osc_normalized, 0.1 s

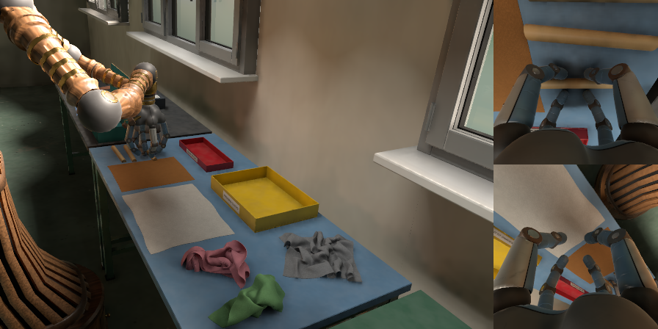R 469 -243 219, 0 0 -100, 0 100 0, 54, tips 0 -37 179, 36 0 179, 0 36 179, -36 0 179. L 610 232 18, 0 0 -100, -73 69 0, 51, tips 0 36 179, 36 0 179, 0 -35 179, -35 0 179. Base. Camera 49 -1652 808, 48 78 -40, 87 -50 6

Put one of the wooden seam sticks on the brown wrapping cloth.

[0.000, 0.000, 0.000, 0.000, 0.000, 0.000, 0.45, 0.000, 0.000, 0.000, 0.000, 0.000, 0.000, 0.000, 0.000, 0.000, 0.000, 0.000, 0.000, 0.000, 0.000, 0.000, 0.000, 0.000, 0.000, 0.55, 0.000, -0.040, -0.002, -0.033, 0.000, -0.002, 0.001, 0.037, -0.003, 0.035, 0.001, -0.003, 0.000, 0.000, 0.000]
